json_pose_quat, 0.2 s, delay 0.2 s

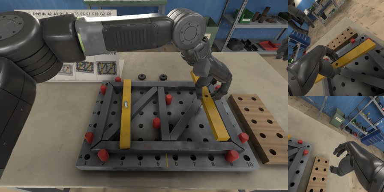R 457 -391 232, 1 0 -100, 96 -29 1, 40, tips 15 19 124, 24 74 125, 6 74 126, -10 40 66, -21 39 59. L 419 -194 133, 0 -3 -100, 1 100 -3, 22, tips 15 -28 124, 24 -65 125, 6 -65 126, -10 -43 56, -22 -41 51. Base. Head 0 41. Camera 141 -3 442, 67 0 -74, 0 -100 0
{"right": {"position": [0.457, -0.391, 0.232], "rotation": [0.001, 0.803, 0.596, 0.004], "gripper": 0.040, "thumb": [0.015, 0.019, 0.124], "index": [0.024, 0.074, 0.125], "middle": [0.006, 0.074, 0.126], "ring": [-0.010, 0.040, 0.066], "little": [-0.021, 0.039, 0.059]}, "left": {"position": [0.419, -0.194, 0.133], "rotation": [0.001, -0.007, -1.000, 0.014], "gripper": 0.022, "thumb": [0.015, -0.028, 0.124], "index": [0.024, -0.065, 0.125], "middle": [0.006, -0.065, 0.126], "ring": [-0.010, -0.043, 0.056], "little": [-0.022, -0.041, 0.051]}, "base": [0.000, 0.000, 0.000], "head": [0.000, 0.709]}

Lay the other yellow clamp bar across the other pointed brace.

{"right": {"gripper": 0.039, "middle": [0.006, 0.075, 0.126], "little": [-0.021, 0.039, 0.060]}, "left": {"position": [0.416, -0.193, 0.126], "rotation": [-0.005, -0.007, -1.000, 0.020], "gripper": 0.007, "thumb": [0.018, -0.060, 0.111], "index": [0.022, -0.050, 0.120], "middle": [0.005, -0.048, 0.118], "ring": [-0.010, -0.042, 0.056]}, "head": [0.002, 0.709]}
